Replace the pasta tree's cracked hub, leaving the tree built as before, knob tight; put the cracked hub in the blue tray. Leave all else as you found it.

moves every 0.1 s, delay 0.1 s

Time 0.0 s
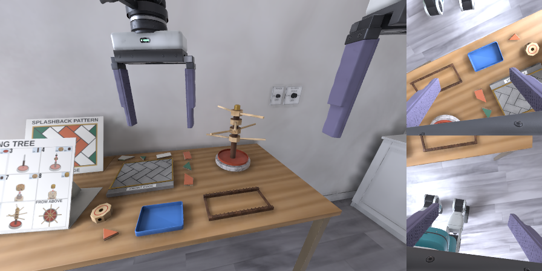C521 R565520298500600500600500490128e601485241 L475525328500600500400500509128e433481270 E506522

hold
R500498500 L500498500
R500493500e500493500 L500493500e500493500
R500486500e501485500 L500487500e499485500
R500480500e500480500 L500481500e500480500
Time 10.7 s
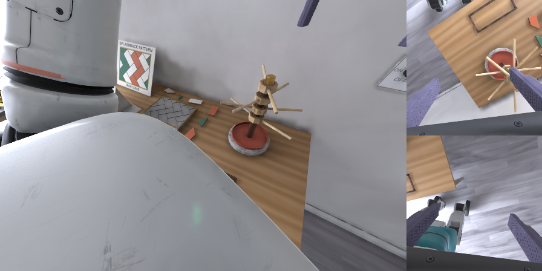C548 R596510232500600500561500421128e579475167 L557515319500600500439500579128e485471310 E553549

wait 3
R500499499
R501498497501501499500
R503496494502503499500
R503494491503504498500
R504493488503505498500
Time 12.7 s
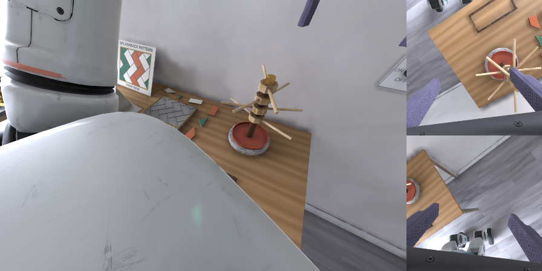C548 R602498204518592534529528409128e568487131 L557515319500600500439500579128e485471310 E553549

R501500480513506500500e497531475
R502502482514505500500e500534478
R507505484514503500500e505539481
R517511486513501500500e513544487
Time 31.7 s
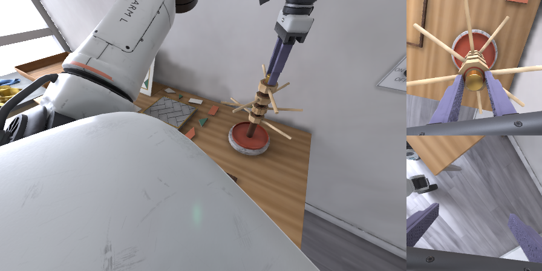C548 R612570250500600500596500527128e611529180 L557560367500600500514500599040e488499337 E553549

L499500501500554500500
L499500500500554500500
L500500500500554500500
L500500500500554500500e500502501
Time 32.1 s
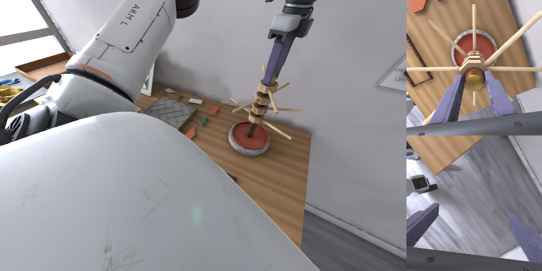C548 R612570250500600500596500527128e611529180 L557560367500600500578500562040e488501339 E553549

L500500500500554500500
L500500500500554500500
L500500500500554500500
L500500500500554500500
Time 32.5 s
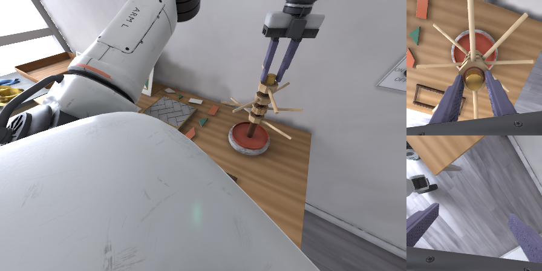C548 R612570250500600500596500527128e611529180 L557560367499600500599501484040e488503340 E553549

L500500500500554500500
L500501500500554500500
L500500500499554500500
L500500500499554500500e501502501
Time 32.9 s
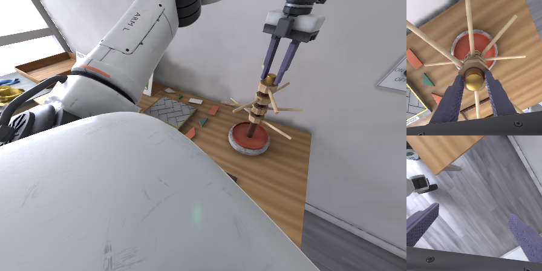C548 R612570250500600500596500527128e611529180 L557560367499600500555501417040e487505341 E553549

L500500500500554500500
L500500500500554499500
L500500500500554500500
L500500500500555500500
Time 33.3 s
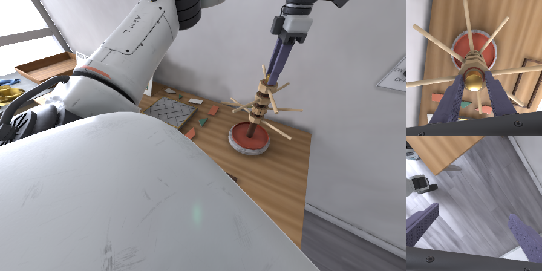C548 R612570250500600500596500527128e611529180 L557560367500600500476500403040e487507342 E553549

L501500500500555500500
L500500500500554500500e501501500
L500500500499554500500
L500500500500554500500
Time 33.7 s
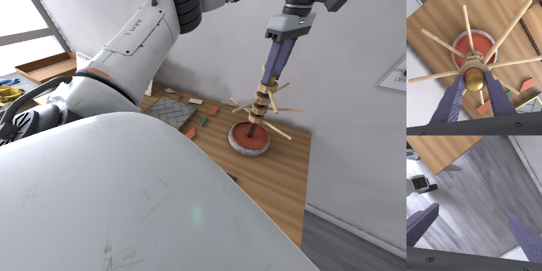C548 R612570250500600500596500527128e611529180 L557560367500600500412500453040e487508342 E553549

L500500500500554500500
L500500500500554500500
L500500500500554500500
L500500500500550500500
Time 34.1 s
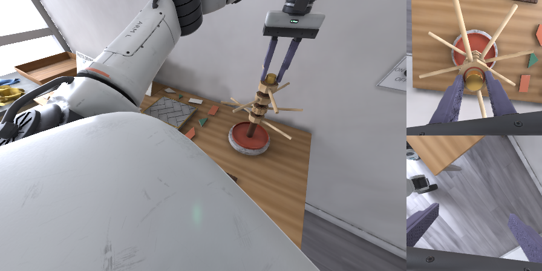C548 R612570250500600500596500527128e611529180 L557559367500600500406500534040e488509343 E553549

L500500500500531500500
L500500500
hold
L500500500500500500460
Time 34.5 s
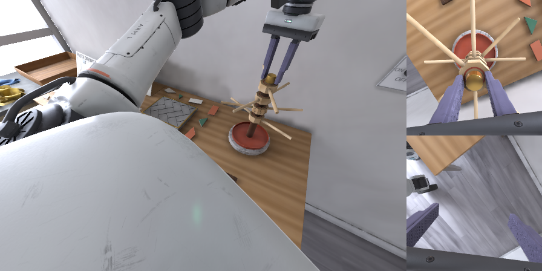C548 R612570250500600500596500527128e611529180 L557559367500600500432500574040e488510343 E553549

hold
hold
hold
hold
hold
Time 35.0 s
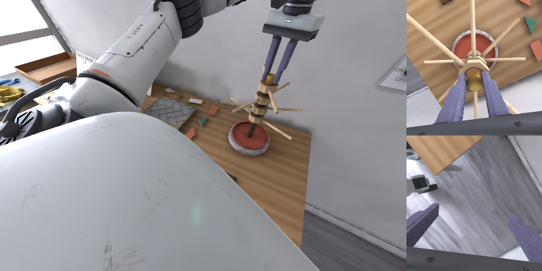C548 R612570250500600500596500527128e611529180 L557559367500600500432500574029e488510343 E553549

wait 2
L500500500501477501500e500495498
L500500500501453501500
L500500500500446500500
L500500500500446501500
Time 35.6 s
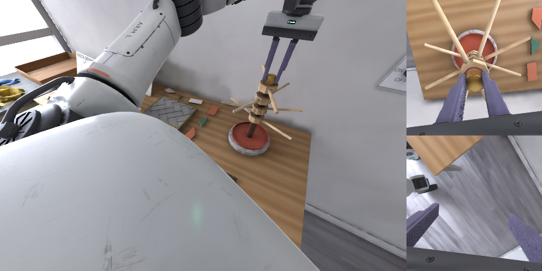C548 R612570250500600500596500527128e611529180 L557560367500600500407500536029e488509343 E553549

L500500500500446501500
L500500500501446500500
L500500500501446501500e501494497
L500500500500446501500
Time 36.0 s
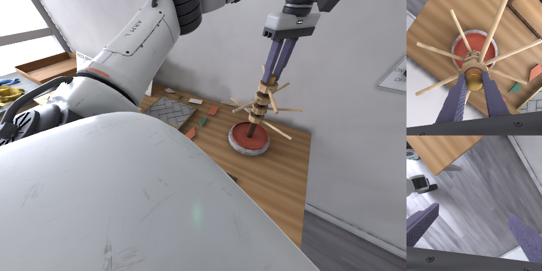C548 R612570250500600500596500527128e611529180 L557560367500600500410500456029e487509343 E553549

L500501500500446500500
L500500500500446500500
L500500500500445500500
L500500500500445500500
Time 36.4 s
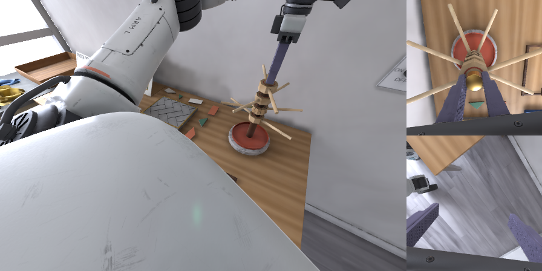C548 R612570250500600500596500527128e611529180 L557560367500600500472500404028e487507342 E553549

L500500500500446500500e500494497
L500500500500446500500
L500500500500446500500
L500500500500446500500
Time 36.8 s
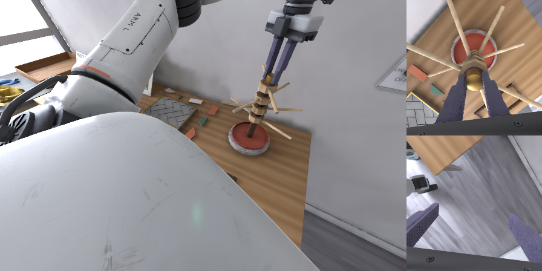C548 R612570250500600500596500527128e611529180 L557559367500600500552500415028e488505341 E553549

L500500500500446500500
L500500500500446500500
L500500500500446500500e500493497
L500501500500445500500
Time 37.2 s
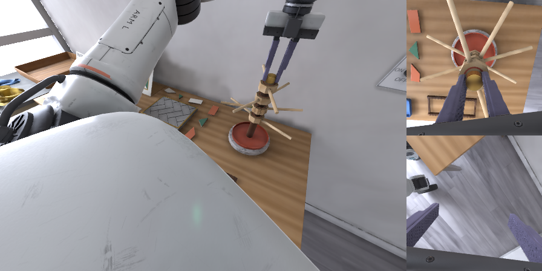C548 R612570250500600500596500527128e611529180 L557559367500600500598500480028e487504340 E553549

L500501500501445500500
L500501500500446500500
L500500500500446500500
L500500500500446500500
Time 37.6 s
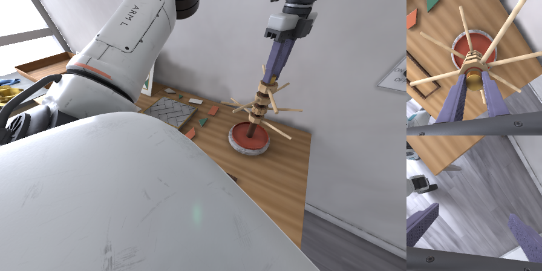C548 R612570250500600500596500527128e611529180 L557560367500600500580500560029e487501339 E553549

L500500500500446500500
L500500500500450500511e502493495
L500501500500469500500
L500501500500489500500
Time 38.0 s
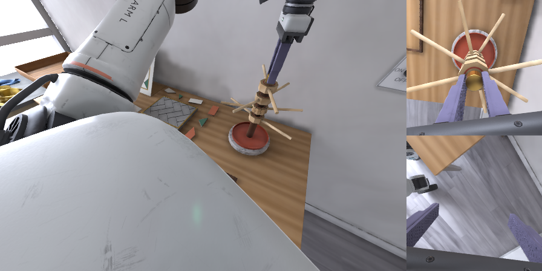C548 R612570250500600500596500527128e611529180 L557559367500600500517500598028e488499338 E553549

hold
L500500500
hold
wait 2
L500500500500523500500
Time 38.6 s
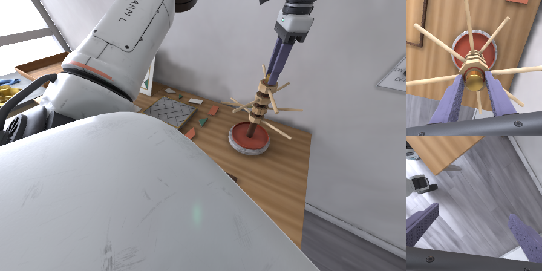C548 R612570250500600500596500527128e611529180 L557559367500600500513500599039e488498337 E553549

L500500500500546500500
L500500501500554500500
L500500500500554500500
L500500500500554500500
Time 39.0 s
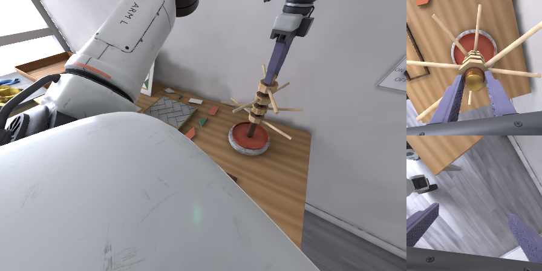C548 R612570250500600500596500527128e611529180 L557559367500600500571500570040e488500338 E553549

L500500500500554500500
L500500500500554500500
L500500500500554500500
L500500501500554500500e500502501
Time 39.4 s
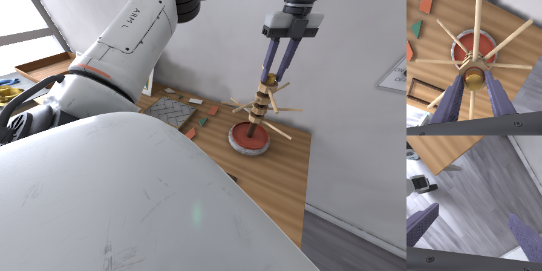C548 R612570250500600500596500527128e611529180 L557559367500600500600500495040e488503340 E553549

L500500500500554500500
L500500500500554500500
L500501500500554500500
L500500500500554500500
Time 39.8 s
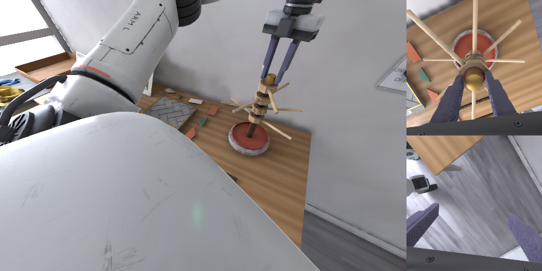C548 R612570250500600500596500527128e611529180 L557560367499600500564500423040e488504341 E553549

L500500500500554500500
L500500500500554500500
L500500500499554500500e500501500
L500500500499554500500
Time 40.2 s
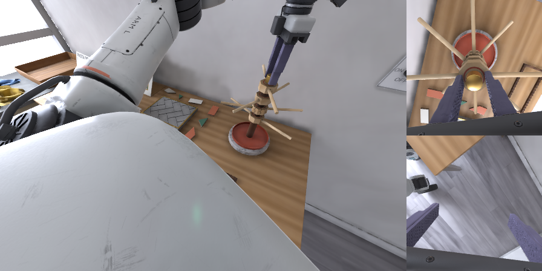C548 R612570250500600500596500527128e611529180 L557560367500600500486500401040e487507342 E553549

L501500500500555500500
L500500500500555500500
L500500500500554500500
L500500500500554500500
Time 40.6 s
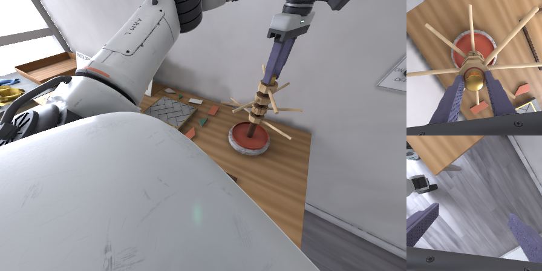C548 R612570250500600500596500527128e611529180 L557559367500600500423500436040e488508342 E553549

L500500500500554500500
L500500500500554500500
L500501500500554501500e501500499
L500500500500554501500
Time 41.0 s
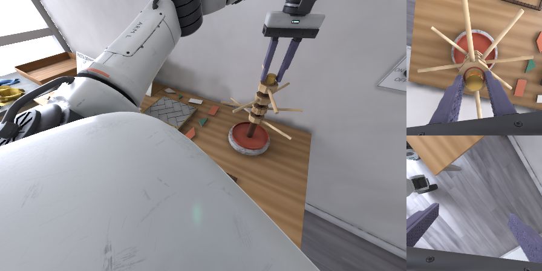C548 R612570250500600500596500527128e611529180 L557560367500600500403500523040e488509343 E553549

L500499500500550500500
L500500500500531500500
L500500500500511500500
hold
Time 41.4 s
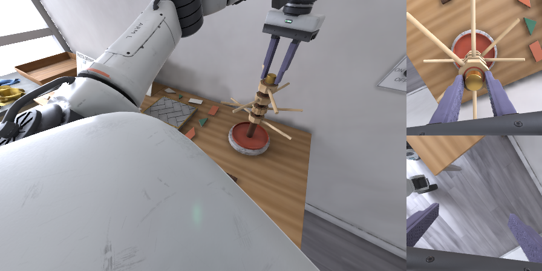C548 R612570250500600500596500527128e611529180 L557559367500600500432500573039e488510343 E553549

L500500500500499500460
hold
L500500500500500500500
L500500500
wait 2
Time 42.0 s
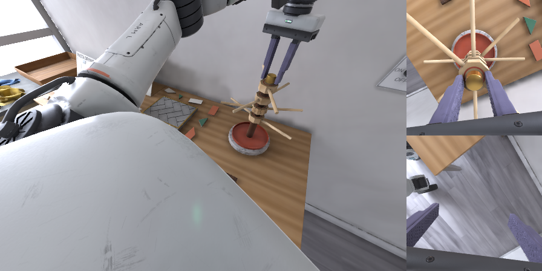C548 R612570250500600500596500527128e611529180 L557559367500600500432500573039e488510343 E553549

hold
hold
hold
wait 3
L500500500500477500500
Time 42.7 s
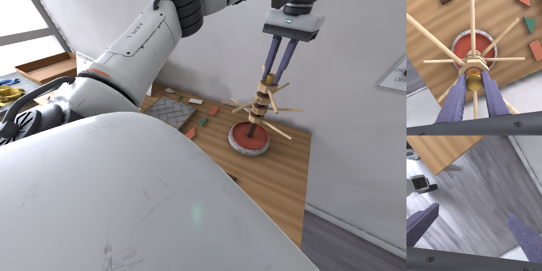C548 R612570250500600500596500527128e611529180 L557559367500600500432500573029e488510343 E553549

L500500500500454500500
L500500500500446500500
L500500500500446500500
L500500500500446500500e499495498
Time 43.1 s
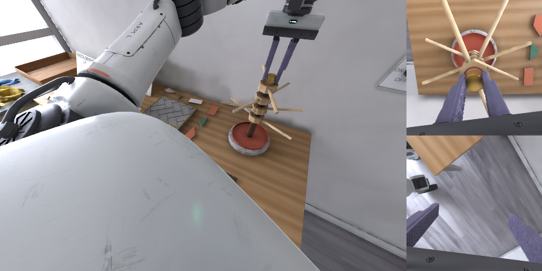C548 R612570250500600500596500527128e611529180 L557559367500600500404500527029e488509343 E553549

L500500500500446500500
L500500500500446500500
L500500500500446500500
L500500500500446500500
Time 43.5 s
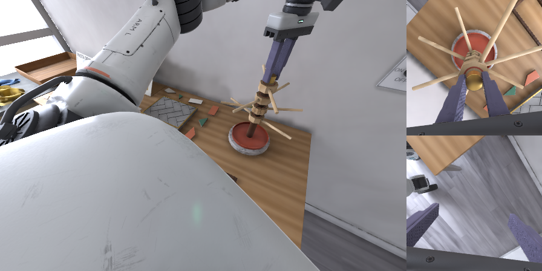C548 R612570250500600500596500527128e611529180 L557559367500600500415500447029e488508342 E553549

L500500500500445500500
L500500500500445500500e500494498
L501500500500446500500
L501500500500446500500
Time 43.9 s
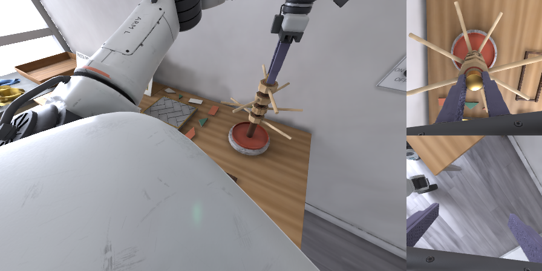C548 R612570250500600500596500527128e611529180 L557559367500600500482500402029e487506342 E553549

L500500500500446500500
L500500500500446500500
L500500500500446500500
L500500500500446500500e502493497
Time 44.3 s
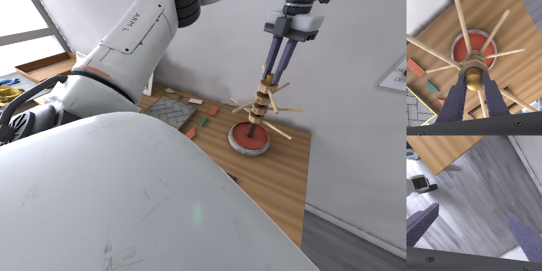C548 R612570250500600500596500527128e611529180 L557559367500600500560500420029e487505341 E553549

L500500500500446501500
L500500500500445501500
L500500500500446500500
L500500500500446500500
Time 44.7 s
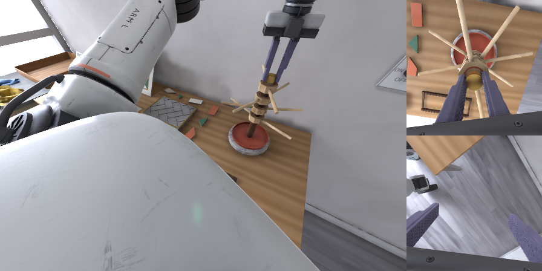C548 R612570250500600500596500527128e611529180 L557559367500600500600500491029e487502340 E553549

L500500500500446501500
L500500500500446501500
L500500500500446500500e502493496
L500500500500446500500
